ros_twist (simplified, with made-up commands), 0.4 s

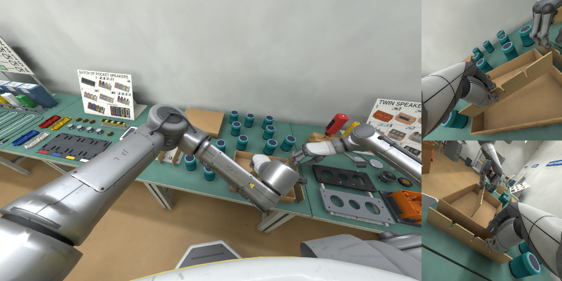R 438 -482 89, 6 17 -98, 33 92 19, 17, tips 16 34 134, 25 67 135, 7 67 135, -11 43 71. L 408 -261 106, 6 -2 -100, -99 12 -6, 0, tips 17 -44 134, 26 -58 135, 7 -58 135, -11 -47 60. Base. Camera 132 -15 658, 66 -9 -74, -14 -99 0

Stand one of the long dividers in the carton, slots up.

right_twist: {linear: {x: 0.000, y: 0.000, z: 0.000}, angular: {x: 0.00, y: 0.00, z: 0.00}}
right_gripper: {position: 0.017}
right_thumb: {thumb_x: 0.000, thumb_y: 0.000, thumb_z: 0.000}
right_index: {index_x: 0.000, index_y: 0.000, index_z: 0.000}
right_middle: {middle_x: 0.000, middle_y: 0.000, middle_z: 0.000}
right_ring: {ring_x: 0.000, ring_y: 0.000, ring_z: 0.000}
left_twist: {linear: {x: 0.010, y: -0.003, z: -0.080}, angular: {x: -0.01, y: 0.00, z: -0.37}}
left_gripper: {position: 0.000}
left_thumb: {thumb_x: 0.000, thumb_y: 0.000, thumb_z: 0.000}
left_index: {index_x: 0.000, index_y: 0.000, index_z: 0.000}
left_middle: {middle_x: 0.000, middle_y: 0.000, middle_z: 0.000}
left_ring: {ring_x: 0.000, ring_y: 0.000, ring_z: 0.000}
cmd_vel: {linear: {x: 0.000, y: 0.000}, angular: {z: 0.000}}
